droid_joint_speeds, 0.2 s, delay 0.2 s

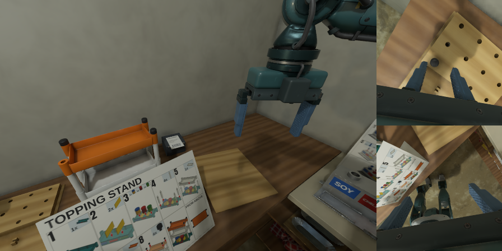R joints 132 41 -102 105 -55 98 -117, 383 -163 1264, 0 0 -100, 0 -100 0, 110. L joints 88 90 -114 65 93 -51 28, 346 732 930, 19 24 -95, 77 -64 -1, 46. Torso joints 480. Base. Camera 119 1 1431, 86 1 -51, 1 -100 0

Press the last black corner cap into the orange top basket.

[0.00, 0.00, 0.00, 0.00, 0.00, 0.00, 0.00, 0.00, -0.35, -0.23, -0.10, -0.26, 0.44, 0.32, -0.18, 0.58, 0.000, 0.000, 0.000, 0.00]
